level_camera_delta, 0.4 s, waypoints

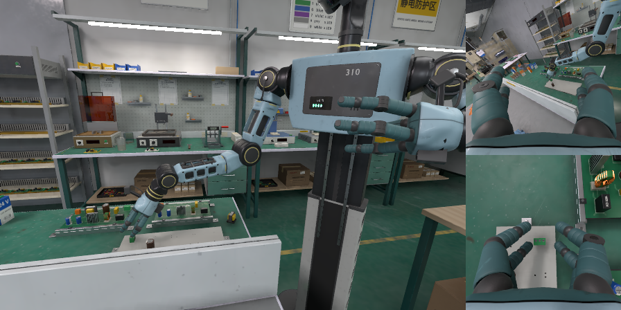R -346 437 665, -58 80 -11, -19 0 98, 35, tips 19 -26 131, 19 26 131, -19 26 132, -19 -26 131. L 204 48 377, -82 7 57, 54 43 72, 112, tips 19 66 131, 19 -66 131, -19 -66 131, -19 66 131. Base. Camera 500, 0 25 97, 100 -2 0

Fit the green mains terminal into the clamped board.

R492504492500499501499t500500500i500500500m500500500r500500500 L501500501500500500500 B501500499
